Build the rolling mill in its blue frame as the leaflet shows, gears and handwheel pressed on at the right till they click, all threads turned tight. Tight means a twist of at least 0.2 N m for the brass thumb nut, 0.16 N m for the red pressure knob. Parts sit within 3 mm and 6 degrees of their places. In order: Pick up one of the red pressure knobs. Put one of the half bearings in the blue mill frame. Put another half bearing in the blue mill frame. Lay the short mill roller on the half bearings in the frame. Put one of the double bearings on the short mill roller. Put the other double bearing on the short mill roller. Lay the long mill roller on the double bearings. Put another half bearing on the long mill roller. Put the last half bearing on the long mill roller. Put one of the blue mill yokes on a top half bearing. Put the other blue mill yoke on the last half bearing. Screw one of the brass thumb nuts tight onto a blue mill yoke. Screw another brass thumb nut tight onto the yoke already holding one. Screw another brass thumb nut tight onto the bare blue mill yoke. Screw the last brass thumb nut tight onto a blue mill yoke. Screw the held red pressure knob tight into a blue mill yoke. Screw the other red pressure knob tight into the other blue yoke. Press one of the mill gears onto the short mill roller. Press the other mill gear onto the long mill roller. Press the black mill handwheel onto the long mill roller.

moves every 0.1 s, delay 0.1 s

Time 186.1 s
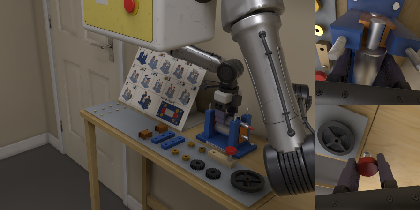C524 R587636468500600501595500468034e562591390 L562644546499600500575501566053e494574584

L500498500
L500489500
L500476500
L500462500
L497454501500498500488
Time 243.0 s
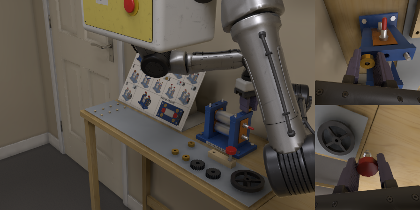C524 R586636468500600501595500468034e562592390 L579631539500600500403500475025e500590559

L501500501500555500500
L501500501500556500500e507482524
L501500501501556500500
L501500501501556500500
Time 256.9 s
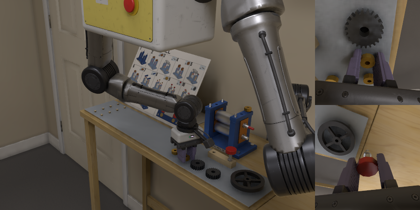C524 R587636468500600501595500468034e562591390 L524665513500600500410500456024e452603546

hold
L500499500
L500490500
L502479501500501500500
L510469504500505500500
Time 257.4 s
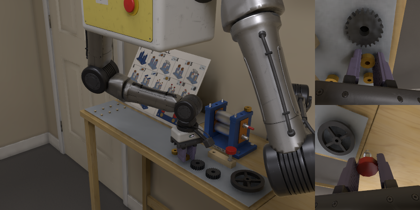C524 R587636468500600501595500468034e562591390 L524662513500600500410500456024e451602547

L520463507500511500500e520498515
L530462510500516500500e532496518
L535465512500518500500e538494518
L536467513500519500500e540492517
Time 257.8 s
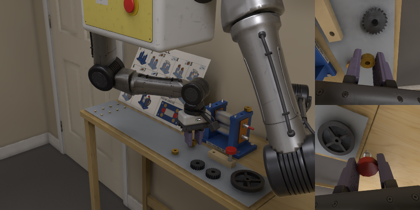C524 R586636468500600501595500468034e562591390 L532649516500600500405500469024e459601552

L536467513500519500500e541491517
L537466513500520500500e541488517
L537466513500520500500e541486515
L537466513500519500500e541483514
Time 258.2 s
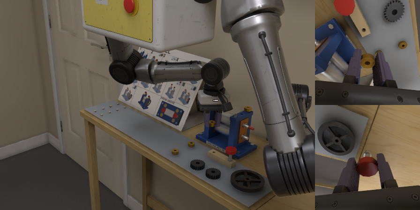C524 R586636468500600501595500468034e562591390 L549633522500600500400500501024e480596561

L536469513500519500500e539482513
L532481512500517500500e533483511
L527495510500514500500
L516509506500509500500
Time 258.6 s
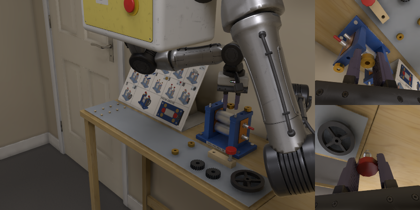C524 R587636468500600501595500468034e562591390 L564622527500600500404500527024e494589566

L506515502
L500512499
hold
hold
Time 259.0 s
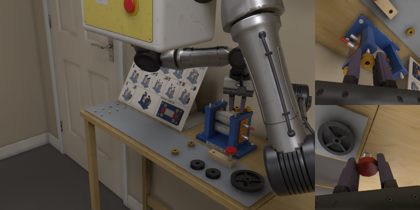C524 R586636468500600501595500468034e562591390 L566627528500600500405500532024e494589565

hold
L499504500
L499507501
L499507501
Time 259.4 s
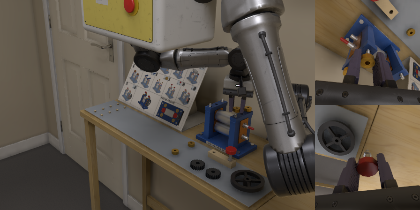C524 R587636468500600501595500468034e562591390 L566628528500600500405500532024e494589565

L500506500
L500505500
L500505499
hold
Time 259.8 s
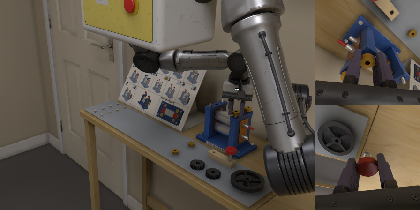C524 R587636468500600501595500468034e562591390 L566630528500600500405500532024e493590564

hold
hold
L501502500500522500500
L501501500500543500500
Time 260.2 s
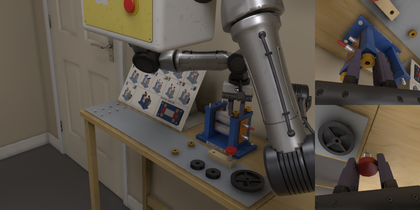C524 R586637468500600501595500468034e562591390 L566630528500600500409500542024e494589566

L501501500500553500500e513481522
L501501500500554500500
L501501500500554500500
L501501499500554500500
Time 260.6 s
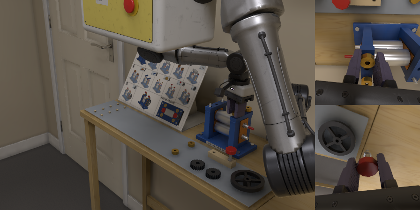C524 R586637468500600501595500468034e562592390 L566631528500600500456500590024e498583572

L501501499500553500500
L501501499500554500500e515478514
L501501499500554500500
L501501499500554500500
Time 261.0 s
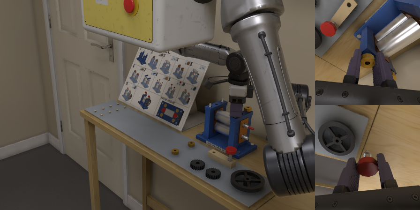C524 R586636468500600501595500468034e562591390 L566631528500600500541500591024e504573580

L501501499500554500500
L501501499500554500500
L501501499500554500500
L501501499500554501500
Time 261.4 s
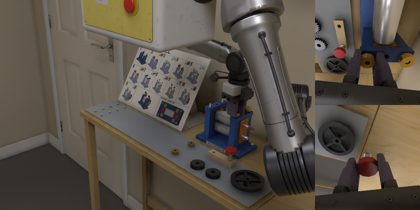C524 R586636468500600501595500468034e562591390 L566631528500600500593500536024e509565583

L501501499500553501500
L501500499500553500500e515479504
L501500499500554500500
L500500499500551500510
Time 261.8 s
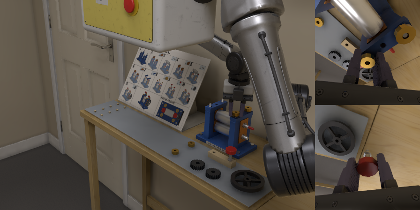C524 R586636468500600501595500468034e562592390 L566631528500600500595500470024e513559585

L500500499500532500509
L500500499500508500500
L500500499500481500500
L500500500500460500500
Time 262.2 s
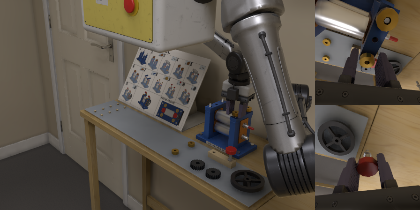C524 R587636468500600501595500468034e562592390 L566631528500600501584500445033e516555585

L500500501500451500500
L500501500500449500500
L500501500500449500500e490515496
L500500500500449500500
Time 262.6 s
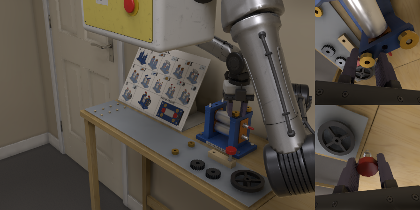C524 R587636468500600501595500468034e562592390 L566631528500600500600500507033e512561584

L501500501501450500500
L500500500501449500500
L500500499500449499500
L500500500500449499500
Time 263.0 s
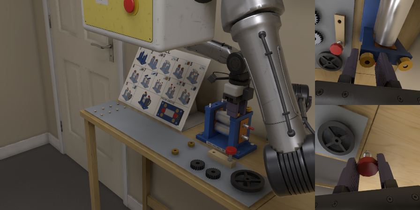C524 R587636468500600501595500468034e562591390 L566631528499600501569500573033e507568582

L500501500500450500500
L500501500500450500500
L500500500500449500500e490516489
L500500500501449500500
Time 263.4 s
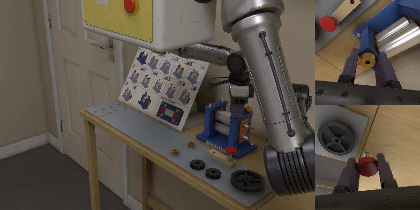C524 R586636468500600501595500468034e562591390 L566631528500600500492500600033e501578576

L500500500501449500500
L500500499500449500500
L500500499500449499500
L500500500501450499500e490516482
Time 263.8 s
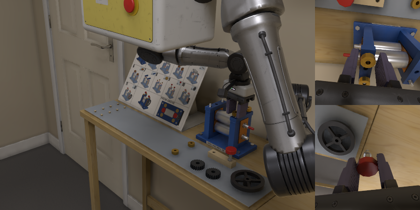C524 R587636468500600501595500468034e562591390 L566631528500600500426500567033e496586569

L500501500501449500500
L500500500500453500482
L500500500500470500500
L500500500500492500500
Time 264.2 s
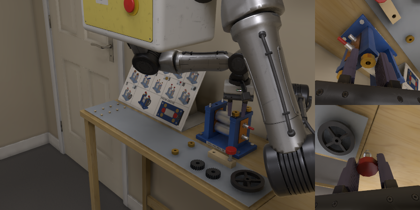C524 R586636468500600500595500468034e562591390 L566631528499600500401499511033e492592561

L501500501501521500500
L500500500500543500500e509484522
L501500501500554500500
L501500501500556500500
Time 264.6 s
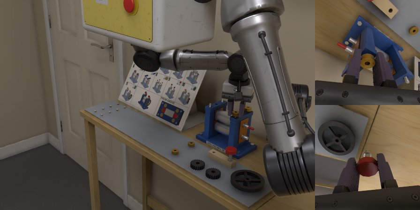C524 R586636468500600501595500468034e562591390 L566631528499600500412499548024e494589565

L501500500499557500500
L501500500499557500500
L502500500500557500500e515478519
L502500500500557500500
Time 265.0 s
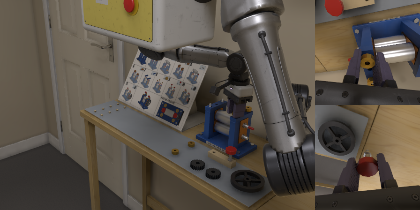C524 R586637468500600501595500468034e562591390 L566631528499600500475499597024e499581574

L502500500500556500500
L502500500500556500500
L502500499499556500500
L502500499499557500500e515477510
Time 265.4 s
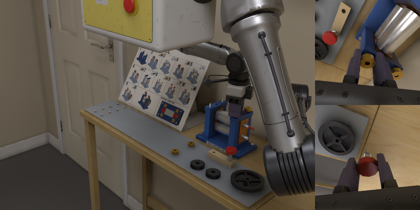C524 R586636468500600501595500468034e562592390 L566631528500600501553500585024e504572580

L501500499500556500500
L501500499500557500500
L501500499500556501500
L501500499500552500500
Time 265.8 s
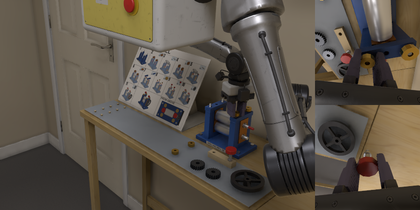C524 R586636468500600501595500468034e562591390 L566631529500600501598500519024e510564584

L501500499499534500500
hold
L500500499500503500500
hold
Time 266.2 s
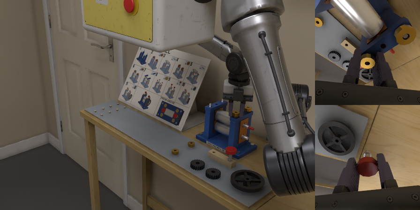C524 R586636468500600501595500468034e562591390 L566631529500600501598500480024e513559585

L500500499500500500510
L500500499500500500509
L500500499500496500500
L500500499500478500500
L500500499500459500500
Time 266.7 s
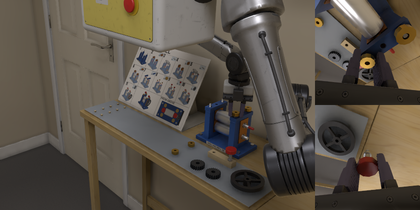C524 R587636468500600501595500468034e562591390 L566631528500600501598500481030e513559585

L500500500500450500500e490515496
L500500501500448500500
L500500501500448500500
L500501500500448500500
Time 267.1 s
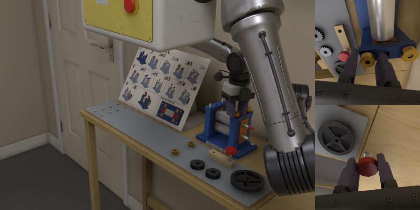C524 R587636468500600501595500468034e562591390 L566631528500600500589500546033e509565583

L500501499501448500500
L500500500501448499500
L500500500500448499500e489517490
L500501500500448500500
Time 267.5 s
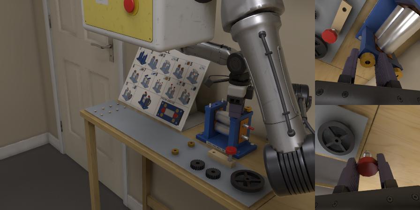C524 R587636468500600501595500468034e562591390 L566631528500600501523500597033e502575578

L500500500500448500500
L500500499500448500500
L500500499501448500500
L500500500501448500500e490517483
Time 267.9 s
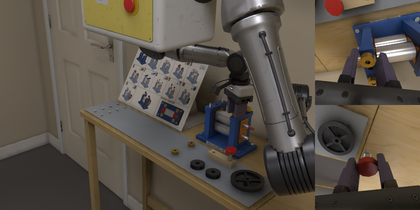C524 R586636468500600501595500468034e562591390 L566631528499600500449500586033e497584571

L500500500500448499500
L500500500500448499500
L500501499501448500500
L500500499501451500482e492514479
